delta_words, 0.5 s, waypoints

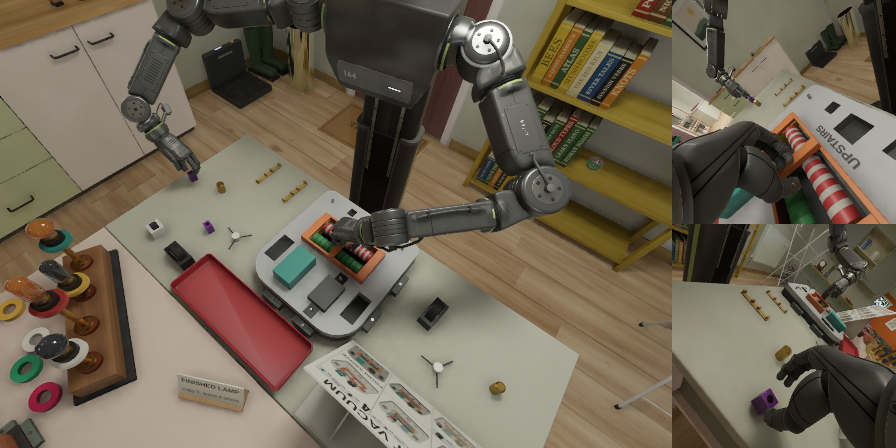R -411 758 727, 0 100 0, 87 0 -49, 36, tips 13 15 104, 20 64 106, 5 64 106, -8 34 55, -18 33 50. L 60 717 449, -1 100 1, 77 1 -64, 17, tips 13 -24 104, 20 -53 104, 5 -53 104, -9 -34 56, -18 -33 49. Base. Camera 813, 3 82 57, 100 -4 0

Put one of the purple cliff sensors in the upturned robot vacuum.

R up 1 near 1 tipaway 0t500500500i500499499m500500500r500500500l500500500 L right 1 up 16 near 1 tipright 1 open 3t500501500i501496501m500498501r500500500l501500501 B500500500
